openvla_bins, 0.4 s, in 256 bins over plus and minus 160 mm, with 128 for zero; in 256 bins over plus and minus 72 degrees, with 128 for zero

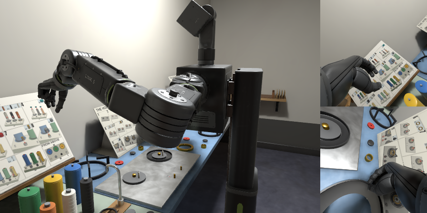R -65 185 1498, 30 88 36, -82 43 -37, 0, tips 12 33 104, 20 43 104, 6 45 104, -8 35 47, -18 35 43. L -323 0 734, -28 87 40, 76 46 -47, 22, tips 13 -22 104, 20 -56 105, 5 -56 105, -8 -34 55, -18 -33 50. Base. Camera 555, 0 -98 -21

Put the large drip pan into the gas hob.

119 93 86 128 128 127 0 128 128 128 128 128 128 128 128 128 128 128 128 128 128 128 128 128 128 128 128 128 68 128 128 128 128 128 128 128 128 128 128 128 128 128 128 128 128 128 128
